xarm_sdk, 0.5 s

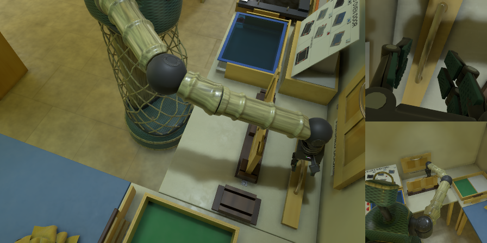R 1014 -116 101, 21 9 -97, -90 -38 -22, 52. Camera 952 -695 1003, -37 38 -85, 71 70 0
arm.set_servo_cartesian([1014.4, -115.6, 100.8, -167.0, 0.1, -67.1])
arm.set_gripper_position(396)

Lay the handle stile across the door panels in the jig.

arm.set_servo_cartesian([1013.3, -117.1, 52.0, -177.8, 0.3, -67.1])
